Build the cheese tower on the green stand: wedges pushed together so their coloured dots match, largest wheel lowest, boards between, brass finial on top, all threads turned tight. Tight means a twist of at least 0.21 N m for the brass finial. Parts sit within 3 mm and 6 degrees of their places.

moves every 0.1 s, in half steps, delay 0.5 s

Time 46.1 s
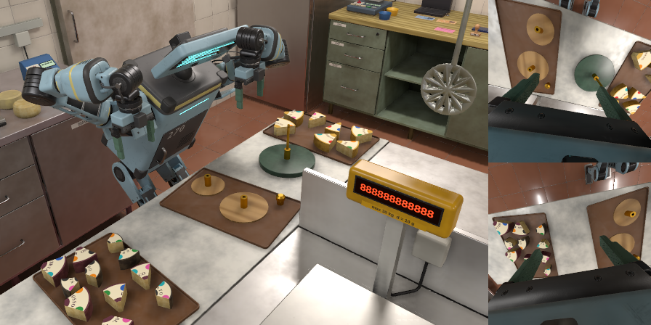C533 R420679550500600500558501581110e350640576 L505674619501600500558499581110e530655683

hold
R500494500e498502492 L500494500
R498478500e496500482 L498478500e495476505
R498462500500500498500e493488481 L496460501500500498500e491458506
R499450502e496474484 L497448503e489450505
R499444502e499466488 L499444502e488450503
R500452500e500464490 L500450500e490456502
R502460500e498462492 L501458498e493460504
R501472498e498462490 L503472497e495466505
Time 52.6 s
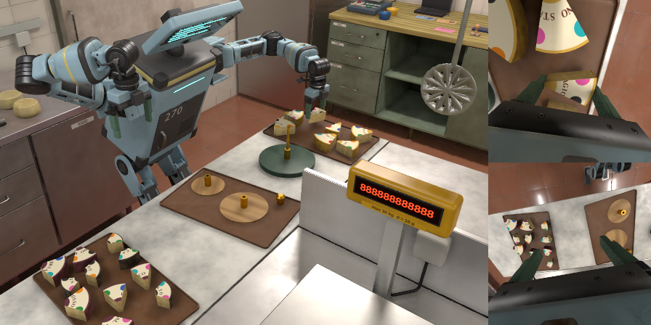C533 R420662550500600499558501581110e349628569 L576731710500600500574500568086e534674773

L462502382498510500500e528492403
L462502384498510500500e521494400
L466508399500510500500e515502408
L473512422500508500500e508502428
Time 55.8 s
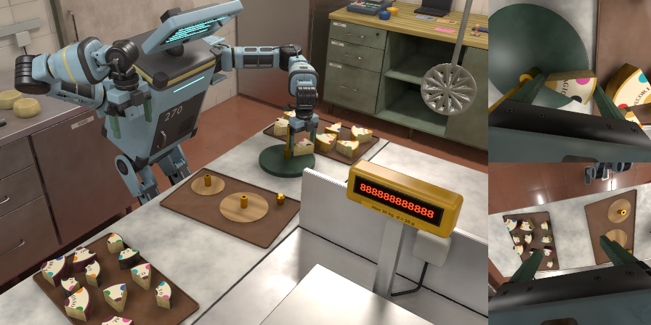C533 R420662550500600499558501581110e349628569 L556737650499600499584502554095e548675728

L495502495e500494500
L495502497
L495500497
L498500499
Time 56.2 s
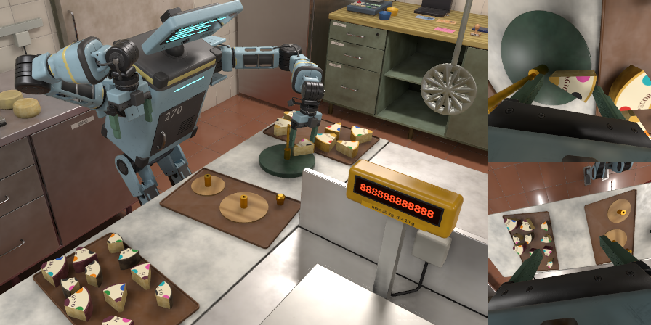C533 R420662550500600499558501581110e349628569 L555734650487599491583516553093e548676731

L502498501
L505498503
hold
hold
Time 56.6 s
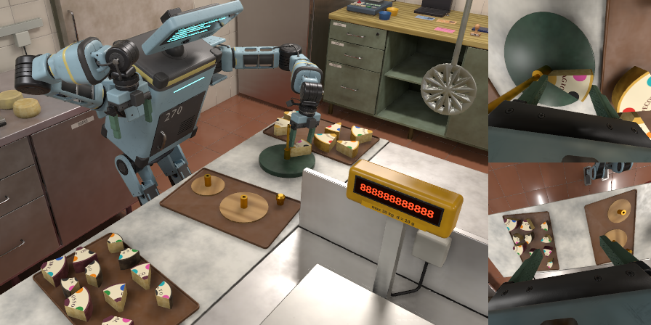C533 R420662550500600499558501581110e349629569 L554734649486599491583516553081e548675730

hold
L508490506
L520478514500500500520
L545472533500502498500
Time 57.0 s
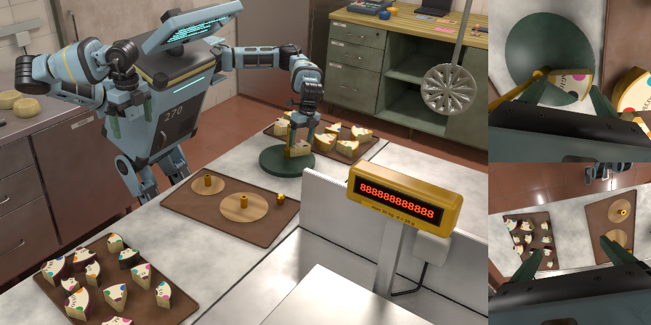C533 R420662550500600499558501581110e349629569 L554734649486599491583516553081e548675730

L572476551501504496500
L589498563506504490500e496492528
L596522568509504486500e497498521
L584532560511504485500e497504515
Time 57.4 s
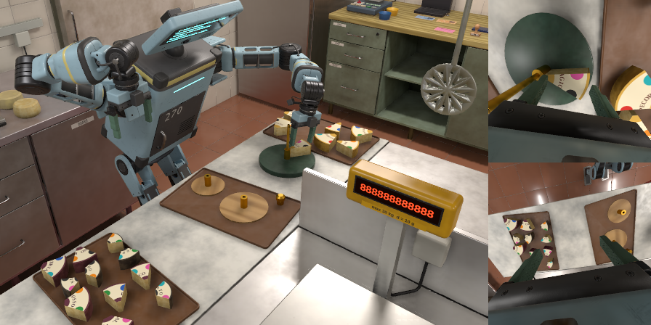C533 R420662550500600499558501581110e349629569 L556732650486599491583516553089e548675731

L567530548509504486500e498506511
L542520529505502488500
L520508516
L508502506501500498500
